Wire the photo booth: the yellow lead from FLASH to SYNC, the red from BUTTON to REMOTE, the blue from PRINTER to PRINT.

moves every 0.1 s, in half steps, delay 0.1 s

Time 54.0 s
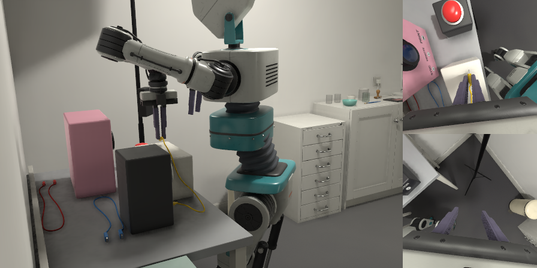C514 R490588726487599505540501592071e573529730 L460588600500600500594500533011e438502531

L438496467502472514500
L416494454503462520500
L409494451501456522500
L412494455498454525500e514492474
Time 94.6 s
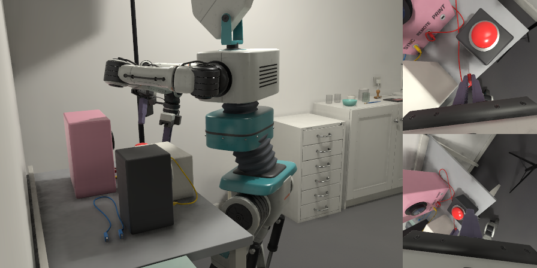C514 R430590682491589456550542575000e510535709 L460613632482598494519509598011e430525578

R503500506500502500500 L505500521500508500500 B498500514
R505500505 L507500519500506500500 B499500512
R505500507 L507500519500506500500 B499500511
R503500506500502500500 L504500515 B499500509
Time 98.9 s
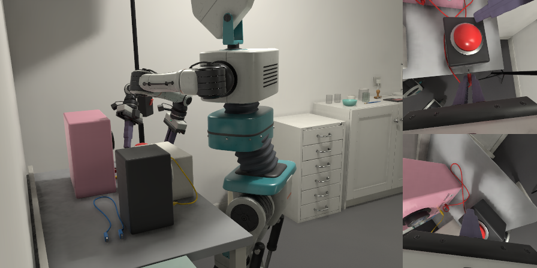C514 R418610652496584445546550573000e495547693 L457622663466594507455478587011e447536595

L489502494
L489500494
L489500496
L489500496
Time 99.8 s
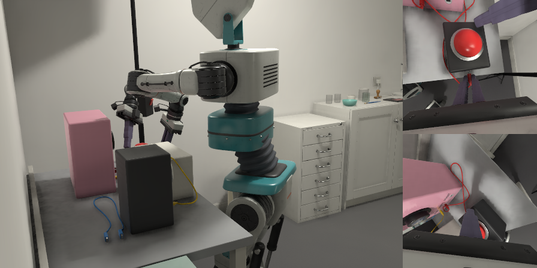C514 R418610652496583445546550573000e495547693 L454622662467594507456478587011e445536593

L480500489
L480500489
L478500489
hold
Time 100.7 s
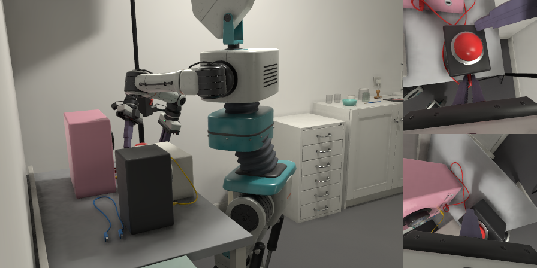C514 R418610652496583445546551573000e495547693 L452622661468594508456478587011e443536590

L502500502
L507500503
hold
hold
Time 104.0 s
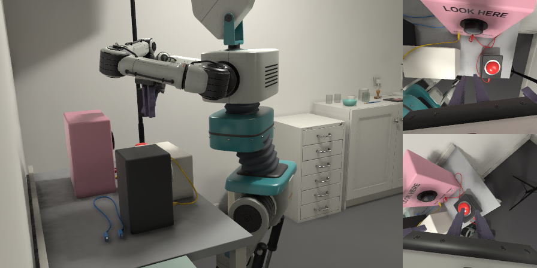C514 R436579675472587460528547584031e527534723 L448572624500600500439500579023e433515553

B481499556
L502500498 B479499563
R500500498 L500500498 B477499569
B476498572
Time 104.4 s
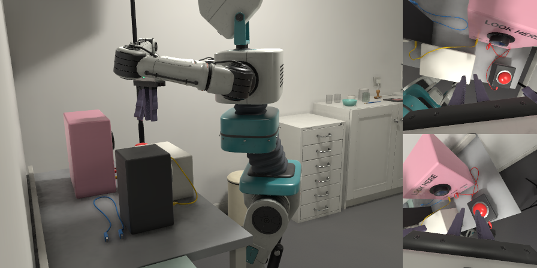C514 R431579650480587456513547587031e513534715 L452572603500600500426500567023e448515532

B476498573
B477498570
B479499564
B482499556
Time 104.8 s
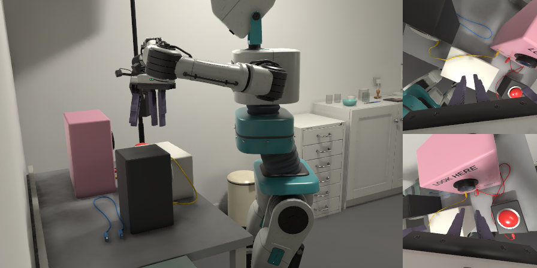C514 R431579620490587452493547588031e496534702 L462572579500600500413500549023e474515508

B485499547
B489500535
R498500502 B493500522
R498500502 B497500509
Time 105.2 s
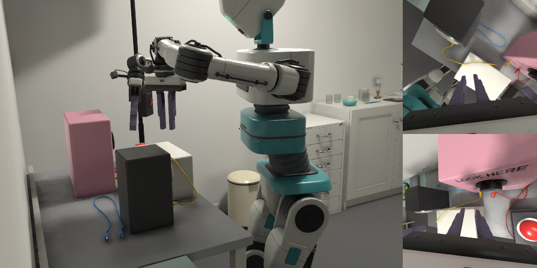C514 R434579603496587452482547586031e487534691 L470572566500600500407500537023e494515496

R499500504 L499500504
hold
L500500500
hold
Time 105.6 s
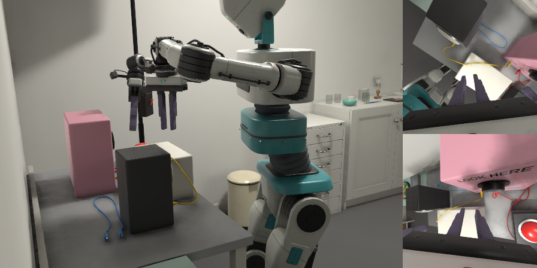C514 R434579603497587451481547586031e487533690 L471572566500600500407500537023e496515496

hold
hold
R499502482490498502500 L490496485500494498500
R500502460476498504500 L475492468502488498500
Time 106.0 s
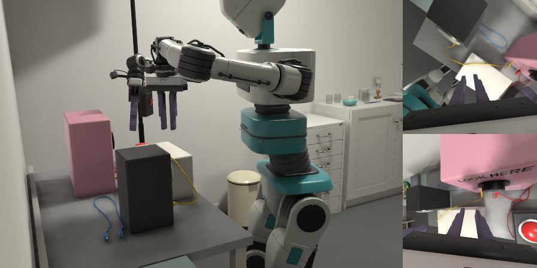C514 R434579602497587450481548586031e487534690 L471572565500600500407500536023e496515496

R500504433462498506500 L457488448503478495500
R499504415452498505500 L446486429503470495500
R500504409448498502500 L439484422503468495500
R499502415451500500500 L437482421503468495500
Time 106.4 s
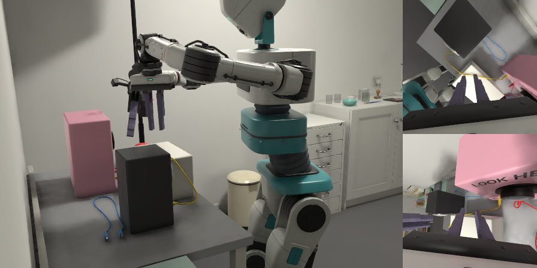C514 R434580586495568427477571567031e488542690 L461569552503600502402503519023e498515490

R498502436462502500500 L437482421503468495500
R499500456473502498500 L437484423503468495500
R500500476484502499500 L439490420506470497500
R502502488492500499500 L439498418506472499500
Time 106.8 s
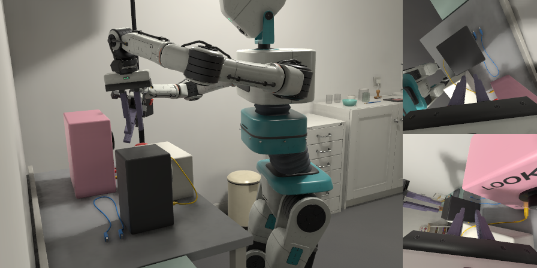C514 R434580573495547412479585547031e489554687 L446565535507599508400507494023e500516486

R501500494 L442508416506476499500e502502498
L447520419508482501500e498506498
L451536423509488503500
L458552426509494505500
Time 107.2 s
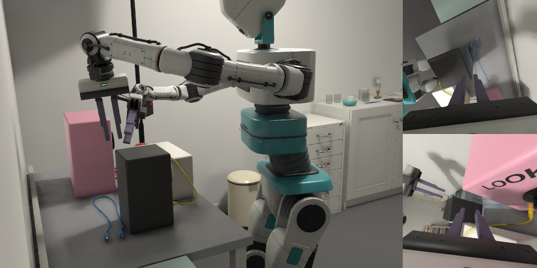C514 R434580572495545411479587545031e489556686 L434568517506599515403510478023e500517486

L467566430509502507500
L476576437509506507500
L489584443507506507500
L498588450505502507500
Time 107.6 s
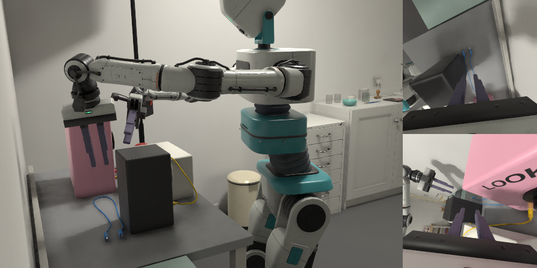C514 R434580572495545411479587545031e489556686 L428583502503597523402508480023e500525484

L510588460505496503500
L520586471502492502500e525538466
L525582480500490500500e537530462
Re501498504 L530574487500486500500
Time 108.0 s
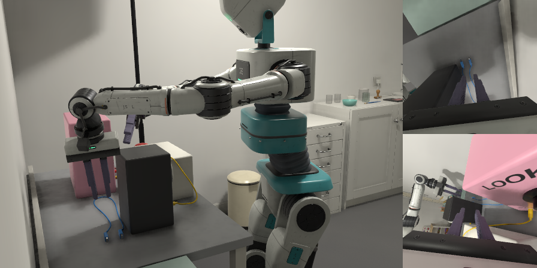C514 R434580572495545411479587545031e489556686 L431603494500597526403506477023e505535478

L529556493500488498500
L522538497500492500500
L514524498500494500500
L506510499
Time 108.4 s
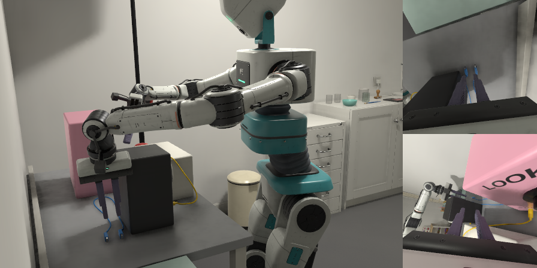C514 R434580572495545411479587545031e489555687 L436614492499597525405507470023e511539471

L502504502
hold
hold
hold
L504510501500498500496
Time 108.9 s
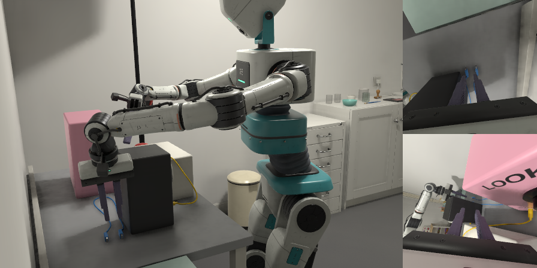C514 R434580572495545411479587545031e489556687 L437615492499597525405507469023e512540470

L510524502502496500500
L514534502502496502500
L515536504502494502506
L515538504504496501500
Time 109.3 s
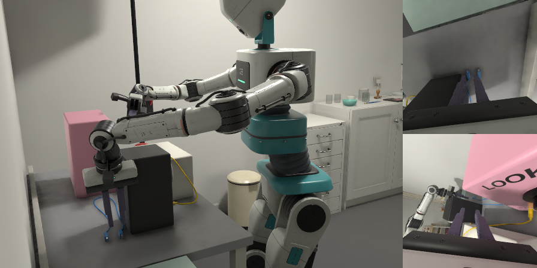C514 R434580572495545411479587545031e489556687 L439621493497596526406507466018e514542469

L510536502502498502500
L506534501
L500530500500498500500
L500520500
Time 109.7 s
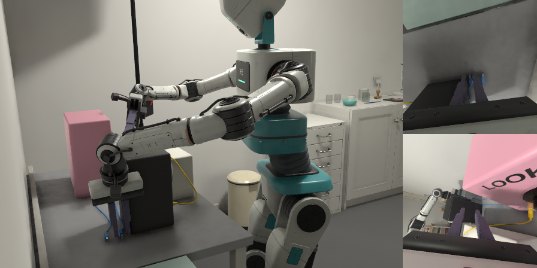C514 R434580572495545411479587545031e489556687 L441629493496596528407507465019e516546468

L500508500
L500504500
hold
hold
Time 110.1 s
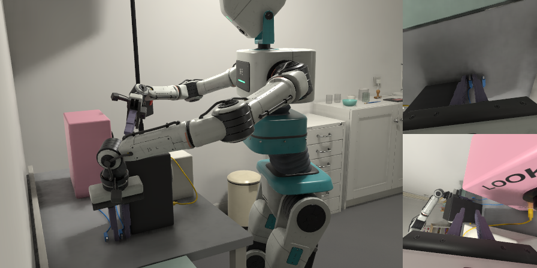C514 R434580572495545411479587545031e489556687 L441631493496596528407507464019e516547468

L500500500500500500481
hold
hold
hold
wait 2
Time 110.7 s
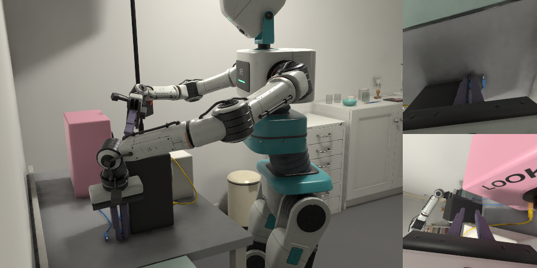C514 R434580572495545411479587545031e489556687 L441631493496596528407507464008e516547468

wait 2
L497482496
L491464495500502500500
L477446497502510500500
L464440504504520497500
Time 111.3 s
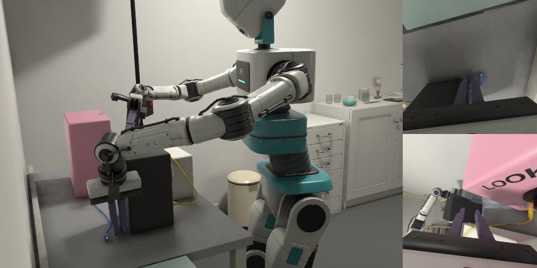C514 R434580572495545411479587545031e489556687 L440625492497596528406507466008e516546468

L459454512502526498500
L461472520500528500500
L463480520500528500500
L465480522502528500500
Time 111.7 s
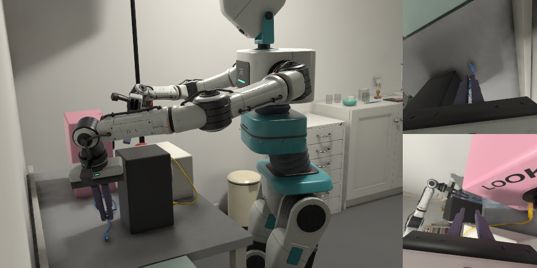C514 R434580572495546411479587545031e489556687 L431616495503595530401508485008e505543479

L467476534501530504500
L470472543499534508500
L473472547500536512500
L479474548500532512500
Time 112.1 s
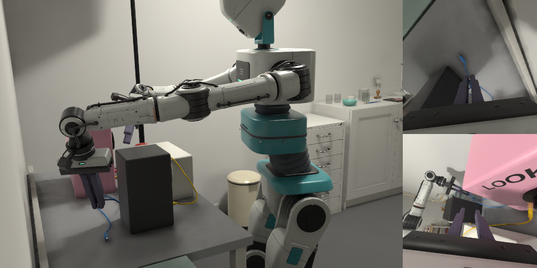C514 R434580572495545411479587545031e489556687 L424610504507595530401504510008e493540499

R500500500 L487476545502528512500
L491476544504526514500
L492474554504528515500
L493468574507538519500e510490476
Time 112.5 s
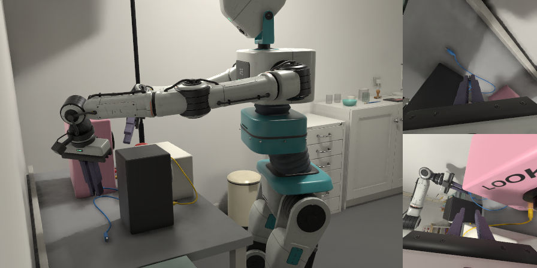C514 R434580572495545411479587545031e489556687 L421605514504595530405494532008e493538498

L498462589510546523500e509486478
L505460594514548524500
L511458595518548524500
L515458595520546521500
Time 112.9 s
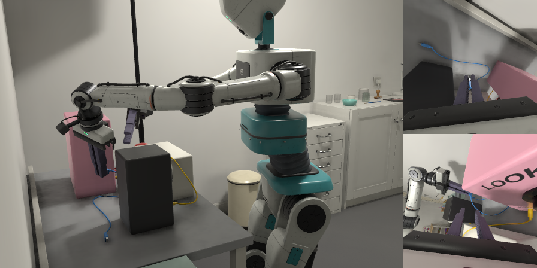C514 R434580572495545411479587545031e489556687 L421597534499593536424475561008e495536493

L517462595521546519500
L518464588521542517500
L518470574518536513500e492500513
L515478554515526508500
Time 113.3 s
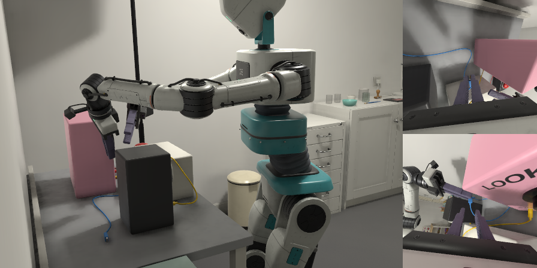C514 R434580572495545411479587545031e489556687 L425588554500586550453456576008e495537493

L510484535511516504500
L505492519507510503500
L504496510
hold
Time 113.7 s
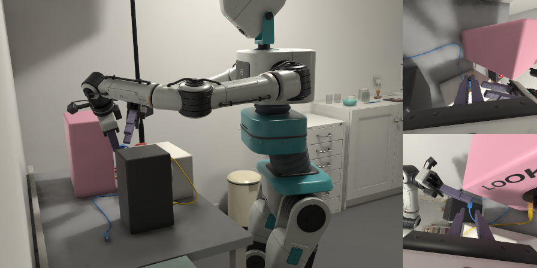C514 R434580572495545411479587545031e489556687 L427585560503583556464449578008e494537495

L500500500500500500500
hold
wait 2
R500506486
R500514472502500500500
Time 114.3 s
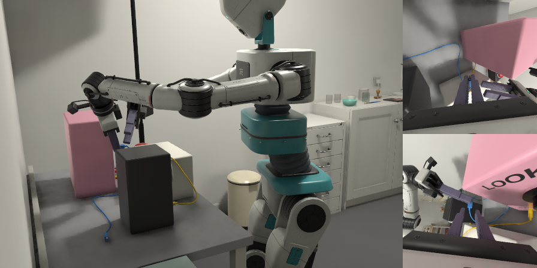C514 R434580572495545411479587545031e489556687 L427585561503583556464449578008e494537495

R501518465
R499516466
R497514470
R498514474
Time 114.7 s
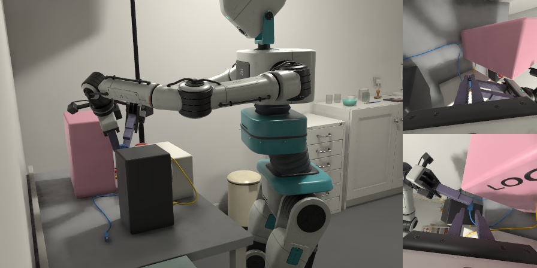C514 R434583565496546411479586546031e487557682 L427585561503583556464449578008e494537495

R499510482
R501506492
hold
hold
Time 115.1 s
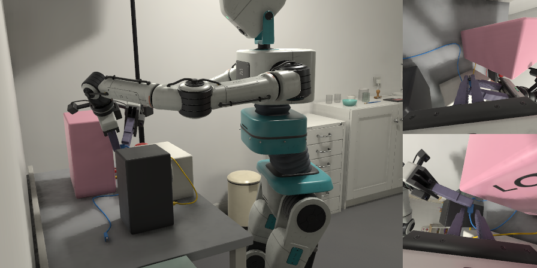C514 R434586562495546411479586546031e485558678 L427585561503583556464449578008e494537495

hold
R500500500500500500469
hold
hold
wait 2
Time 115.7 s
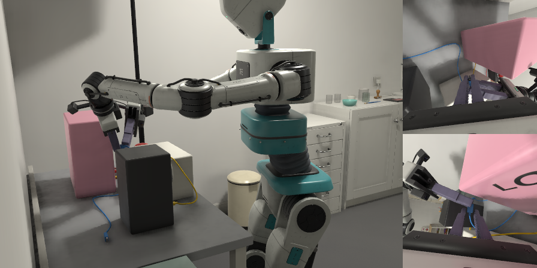C514 R434586561495546411479586546017e486558679 L427585561503583556464449578008e494537495

hold
hold
hold
L500500500500500500518
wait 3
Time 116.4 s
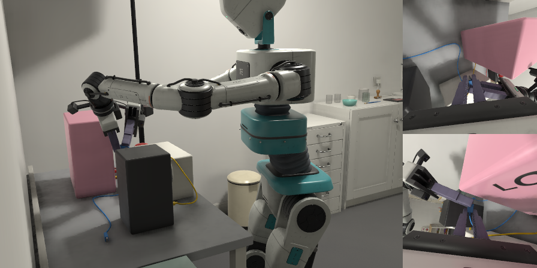C514 R434586561495546411479586546016e486558679 L427585561503583556464449578024e494537495

hold
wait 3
L499490494
L499474482
R499496508502498502500 L494460462498494498500
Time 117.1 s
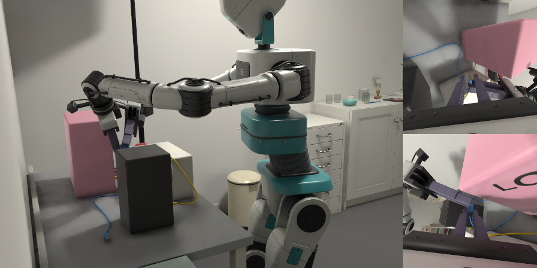C514 R434586562495546411479586546016e486558678 L427584560503583556464449578026e494537495

R500494526507494503500 L487452441493484497500
R498490553513488504500 L478464426489470494500
R496486580519484507500 L471492419482456491500
R497488598526482512500 L469516418480446487500
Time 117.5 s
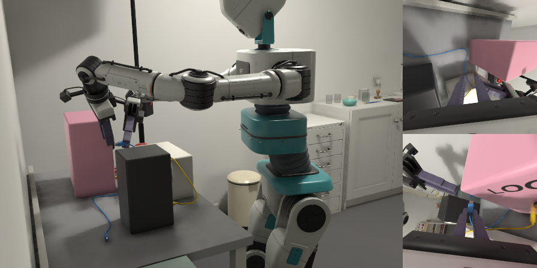C514 R434584570499552415473582550016e486556681 L423576546497586551449455573026e496531491

R496494606528484514500e508452537 L471526419481442485500e508484487
R494506606533490515500 L479534420483444484500
R492524606535498519500 L490540421485444484500
R491544601540506522500 L498548423487444482500
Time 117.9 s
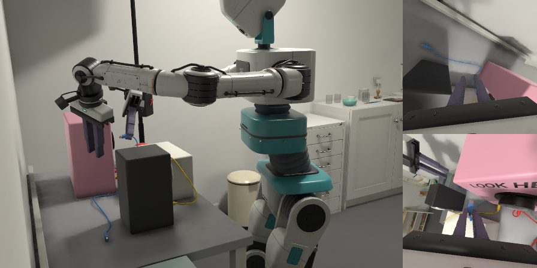C514 R432584593499570429460565564016e488546689 L418582528489593535417472549026e498528488

R488562591542516524500 L505554428487446482500
R479574576542520524500 L511558429489448483500
R471578559542518524500 L516564431493448483500
R462574544540512522500 L518566432495450481500
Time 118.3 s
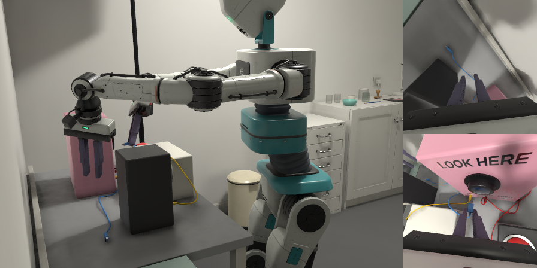C514 R429598612479587455459534585016e494542698 L420594512490597523402487512026e500531485

R456570531536508521500 L520566436495452481500e505518495
R459560523529506518500 L520558446496458485500e507512493
R470544513522504513500 L516544459498468488500e504514497
R481528507514502510500 L510528472499478492500
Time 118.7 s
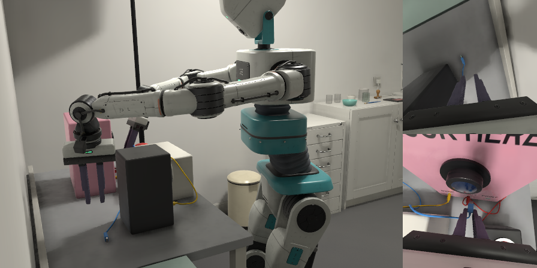C514 R420612618464591479462506592016e490544693 L424608499497598518402501478026e501536483

R488516504507500505500 L506516485499488496500
R496508503504500501500
L500502498500498500500
hold
